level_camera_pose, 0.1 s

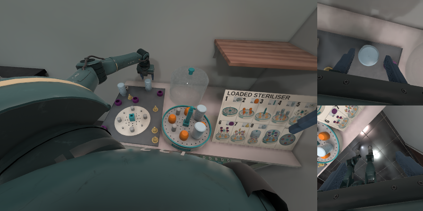R 394 239 97, 0 100 0, 80 0 -59, 110. L -82 462 685, 4 94 34, 99 0 -12, 66. Base. Head 36 49. Camera 597, 0 75 66, 100 0 0
R599560274500600500580500441110 L479616421504594534599500488066 B500500500 E500500

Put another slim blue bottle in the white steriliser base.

L479622421503594535599501489066
